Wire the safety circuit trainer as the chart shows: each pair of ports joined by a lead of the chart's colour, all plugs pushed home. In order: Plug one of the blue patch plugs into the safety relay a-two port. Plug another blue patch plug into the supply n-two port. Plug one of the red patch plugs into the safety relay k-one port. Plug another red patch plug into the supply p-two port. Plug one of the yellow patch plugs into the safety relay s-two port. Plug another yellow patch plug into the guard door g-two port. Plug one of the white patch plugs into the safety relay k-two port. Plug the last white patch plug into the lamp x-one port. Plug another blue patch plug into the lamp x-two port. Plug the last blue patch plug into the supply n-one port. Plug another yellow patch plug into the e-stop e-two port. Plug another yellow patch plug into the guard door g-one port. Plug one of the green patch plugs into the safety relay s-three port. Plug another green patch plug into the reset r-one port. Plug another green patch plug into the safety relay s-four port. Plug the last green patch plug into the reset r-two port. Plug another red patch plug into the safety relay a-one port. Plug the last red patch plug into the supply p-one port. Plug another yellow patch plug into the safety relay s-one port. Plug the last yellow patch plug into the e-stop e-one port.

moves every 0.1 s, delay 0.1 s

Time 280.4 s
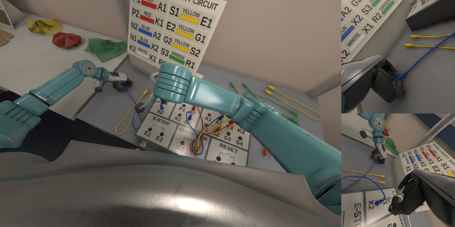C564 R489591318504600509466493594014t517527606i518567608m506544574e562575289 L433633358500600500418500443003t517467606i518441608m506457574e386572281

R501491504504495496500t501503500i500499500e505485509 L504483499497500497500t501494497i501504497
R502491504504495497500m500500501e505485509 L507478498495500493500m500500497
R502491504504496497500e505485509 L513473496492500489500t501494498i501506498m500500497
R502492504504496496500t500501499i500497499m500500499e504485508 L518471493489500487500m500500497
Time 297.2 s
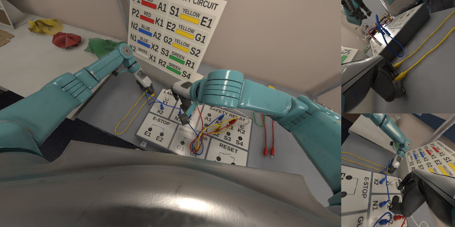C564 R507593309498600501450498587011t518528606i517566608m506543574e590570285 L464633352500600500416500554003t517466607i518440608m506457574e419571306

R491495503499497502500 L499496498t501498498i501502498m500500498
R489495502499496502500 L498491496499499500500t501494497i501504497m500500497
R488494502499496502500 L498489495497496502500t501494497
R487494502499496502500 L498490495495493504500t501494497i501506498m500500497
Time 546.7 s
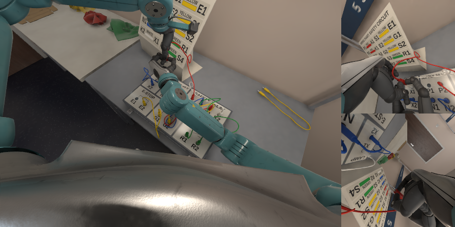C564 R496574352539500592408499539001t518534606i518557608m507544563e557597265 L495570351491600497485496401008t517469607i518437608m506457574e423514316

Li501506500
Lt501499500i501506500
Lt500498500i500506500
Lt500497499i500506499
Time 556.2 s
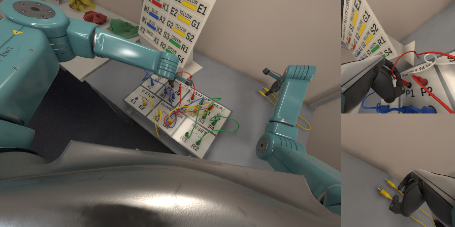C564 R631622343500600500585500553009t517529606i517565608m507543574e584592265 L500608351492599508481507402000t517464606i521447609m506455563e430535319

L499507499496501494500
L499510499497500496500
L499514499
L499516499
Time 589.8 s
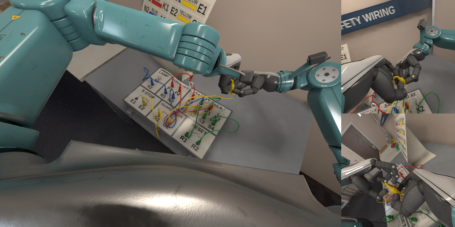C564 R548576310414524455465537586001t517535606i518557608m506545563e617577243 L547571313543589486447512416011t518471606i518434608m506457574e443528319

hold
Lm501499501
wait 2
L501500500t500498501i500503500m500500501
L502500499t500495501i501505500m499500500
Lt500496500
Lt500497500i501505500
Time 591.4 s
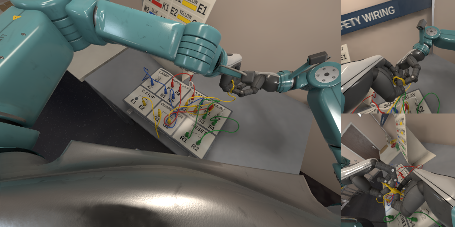C564 R547576310414524455465537586001t517535605i518557608m506545563e617577243 L548571312543589486447512416000t518463607i519444609m506456574e443528319

Lt501493495i502511494m500500497
Lt501491495i502511494m500500497
Lm500500497
Lm500500497
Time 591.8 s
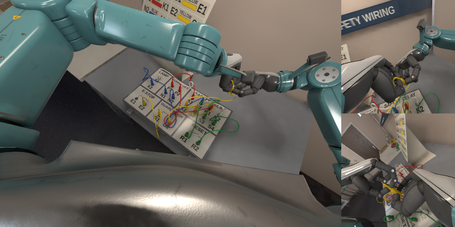C564 R547576310414524455465537586001t517535606i518557608m506545563e617577243 L548571312543589486447512416000t518464606i520446608m506456571e443528319

Lm501500497
Lm501500497
hold
Lm500500497
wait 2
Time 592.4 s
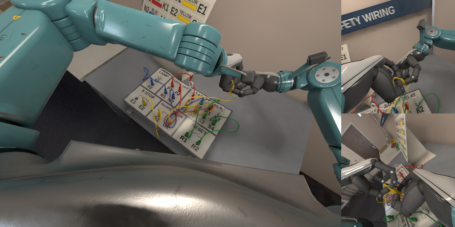C564 R547576310414524455465537586001t517535606i518557608m506545563e617577243 L548571312543589486447512416000t517464606i522447608m507456565e443528319

Lm500499498
hold
Ri501493496
Rt501505498i501496497m500500502
Rt501500500i500502499m500500506
Rt501496502i499507500m500501508
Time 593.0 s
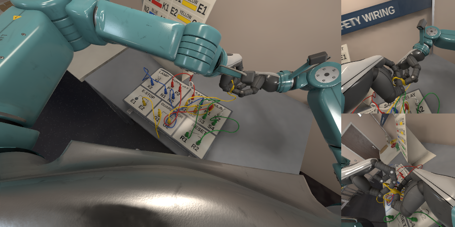C564 R547576310414524455465537586001t517535606i518557608m506545563e617577243 L548571312543589486447512416000t517463606i522447608m507455563e443528319

Rt501495502i499507500m500499509
Rt501494501i499506500 Lt501492496
Rt500497499i499502500 Lt501495498i498506496m500500499
Rt500500499 Lt501496499i498505497
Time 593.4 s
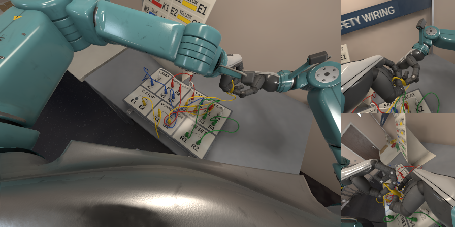C564 R547576310414524455465537586010t518529608i518565607m506543574e617577244 L548571312543589486447512416000t517463606i522447608m507455563e444528319

Ri500499500
R504499502
R510497505 Lt501495498i501506497
R519496509501500498500
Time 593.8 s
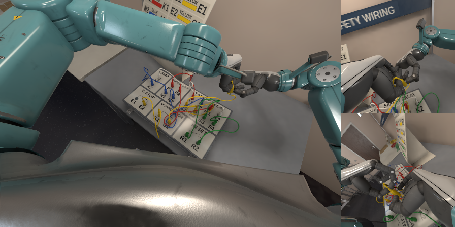C564 R549575310414524455465537586009t518530607i518564608m506543574e617577244 L548571312543589486447512416000t517464606i519447608m507455562e444528319

R525497512503499496500 Lt501494497
R527498512507496492500 L494497502500504501500i501507496
R527499511510494489500 L486494503501508503500
R526500511512494487500 L476494505502512504500e471487499
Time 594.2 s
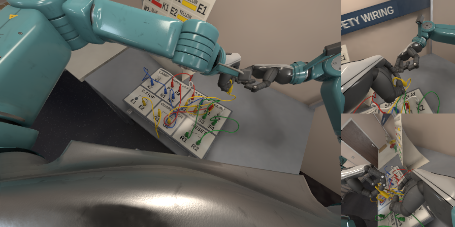C564 R559574315418534454465534587009t518530607i518564608m506543574e618573247 L546570313541590484444511418000t517464606i519447609m507455562e442528319

R526501510512495486500 L470497506502516504500t501493497e464487497
R526502509512495486500 L467500508503517504500i502508495e463488495
R526503509512495486500 L466503508503517504500t502491496i502509495
R526503509512496486500 L466504507503517504500t502491495i502509494
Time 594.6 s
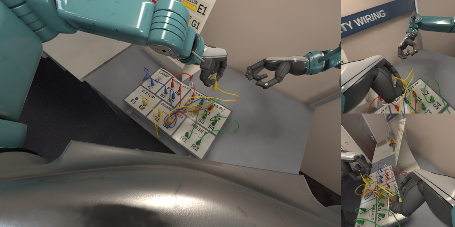C564 R571576319431557456464525590009t518530607i518564608m506543574e620568251 L533570315532593480427511433000t517464607i519447609m507455562e429523318

R527503509512496485500 L466505507503517504500t502490494i501510493
R526504508512497485500 L467505507504517504500t502489494i500511492
R526505508513497486500 L467506507504517504500
R526505508513497486500 L467507507504518504500i502511493
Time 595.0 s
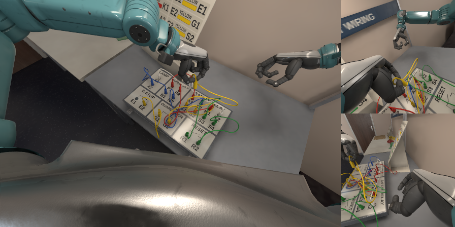C564 R583579323447577465463517592009t518530607i518564608m506543574e622564252 L518572318521595479412509453000t517464607i519447609m507455562e415522315

R527505508512498485500 L467508507505518503500
R526505507512498485500 L467509507505518503500
R526506507512499485500 L467509507505518503500
R526506507512499485500 L467509507505517502500e483510491
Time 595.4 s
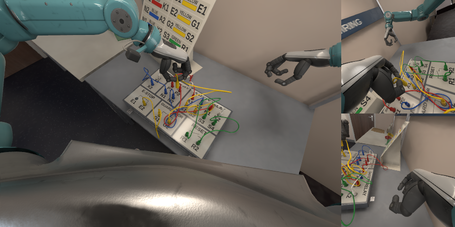C564 R595581327467592479463508592009t518530607i518564608m506543574e624561250 L503575321512597481403508478000t517464607i520447609m507455562e405527311

R525506507512499486500 L467510506505517502500e484508491
R522506506509500490500 L467511506506518502500e485509491
R518506504505500495500 L468512507506518501500e488510492
R512503503502500498500 L468512507505518501500
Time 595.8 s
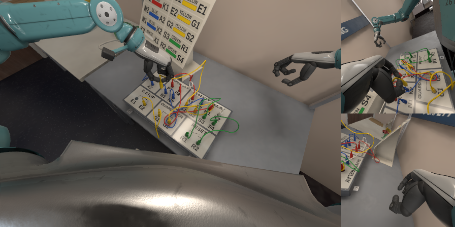C564 R606584331483598493463500593009t518530607i518564608m506543574e626560246 L489580324506599487400506504000t517464607i520447609m507455562e397531307

L468514506505517501500
L469515506505517500500
R500500500 L469515506506518500500
L470517506506518500500
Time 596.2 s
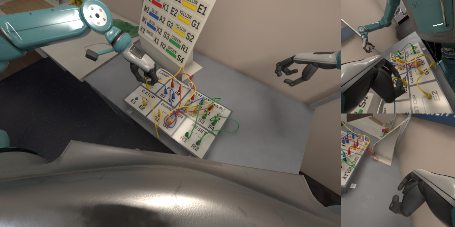C564 R608585331484599494463500593009t518530607i518564608m506543574e626560245 L475586327503600493405505530000t517464607i520447609m507455562e392535303

L471519506505518499500
L473522505505517498500
L475524505505517498500e496505496
L481523504505515499500e500506499
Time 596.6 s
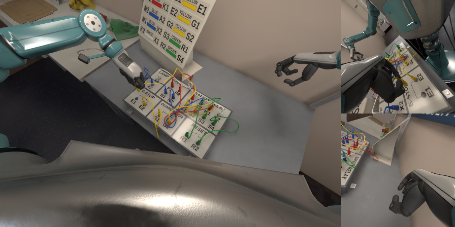C564 R608585331484599494463500593009t518530607i518564608m506543574e626560245 L463594330505600500416504553000t517464607i520447609m507455562e389540300

L487521503504512499500e501507500
L492518501502507500500
L496514500501503500500
L499508500
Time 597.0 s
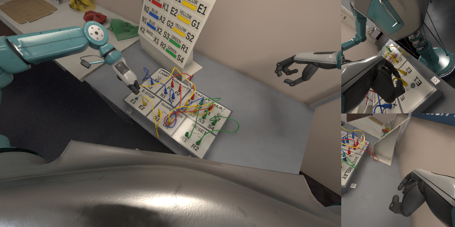C564 R608585331484599494463500593009t518530607i518564608m506543574e626560245 L458603331506600504425503566000t517464607i520447609m507455562e389542300

L500503500
hold
hold
L500501500498500502500
L500501500496500503500
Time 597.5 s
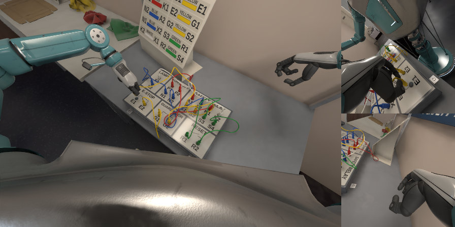C564 R608585331484599494463500593009t518530607i518564608m506543574e626560245 L458604331507600504425502566000t517464607i520447609m507455562e389543300

L501502501493500504500
L501503501491501505500
L501503501492501504500
L500502500495500503500
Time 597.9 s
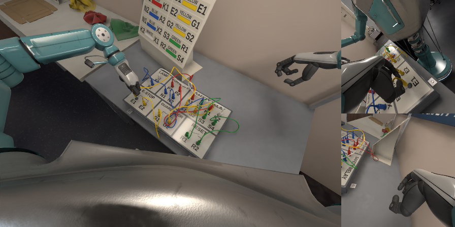C564 R608585331484599494463500593009t518530607i518564608m506543574e626560245 L458605331501600494425504566000t517464607i520447609m507455562e394544303

L499503500
L500504500
L500505500
L500505500
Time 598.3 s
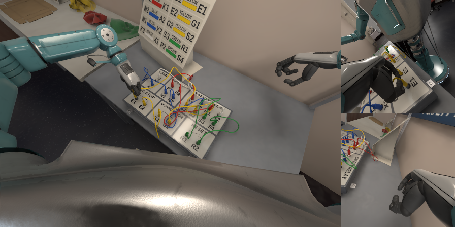C564 R608585331484599494463500593009t518530607i518564608m506543574e626560245 L458606331498599490425505566000t517464607i520447609m507455562e396545305

hold
L500502500
hold
hold
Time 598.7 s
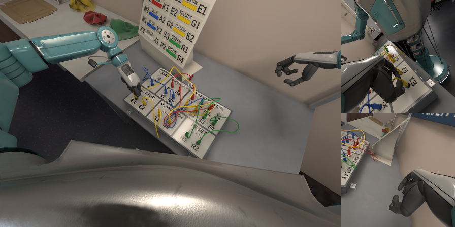C564 R608585331484599494463500593009t518530607i518564608m506543574e626560245 L458607331498599490425505566000t517464607i520447609m507455562e396545305

L500503500
L500504500
hold
L499504499
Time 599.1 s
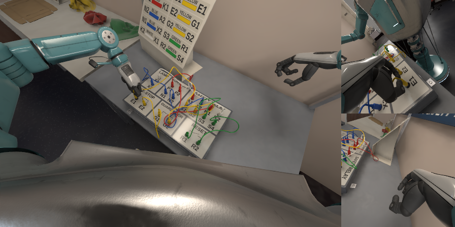C564 R608585331484599494463500593009t518530607i518564608m506543574e626560245 L458608331498599490425505566000t517464606i520447609m507455562e396545305

hold
hold
hold
L499502500503500499500t502487493i502513491m500500501
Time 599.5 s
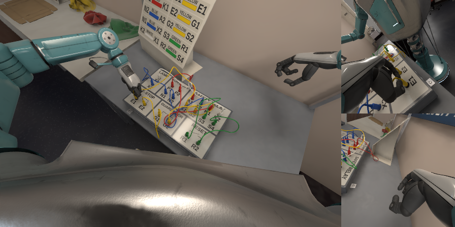C564 R608585331484598494463500593009t518530607i518564608m506543574e626560245 L458608331498599490425505566000t517464606i520447609m507455562e396546305

L498503500506500497500t502485492i503514490
L498506500506500497500i503515490
L498509500504500498500
L499512500
